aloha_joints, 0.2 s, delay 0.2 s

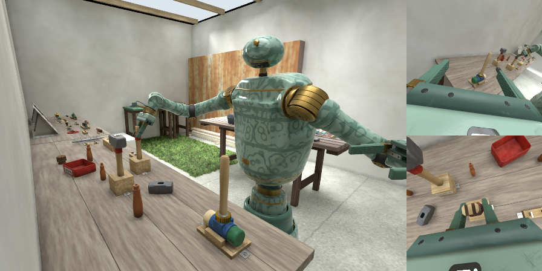R joints 59 56 -38 100 -144 90 -12, 600 -336 201, 54 17 -82, 28 -96 -1, 35. L joints -44 24 85 111 -66 93 -92, 204 528 298, 90 -44 -7, -43 -90 6, 110. Torso joints 291. Base. Camera 698 768 452, -38 -89 -23, -92 39 0
[-0.769, 0.414, 1.485, 1.931, -1.148, 1.627, -1.606, 1.00, 1.034, 0.975, -0.668, 1.745, -2.507, 1.574, -0.214, 0.32, 0.291, 0.000, 0.000, 0.000]

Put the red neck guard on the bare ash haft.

[-0.769, 0.414, 1.486, 1.932, -1.147, 1.627, -1.605, 1.00, 1.035, 0.975, -0.669, 1.747, -2.508, 1.575, -0.213, 0.55, 0.291, 0.000, 0.000, 0.000]
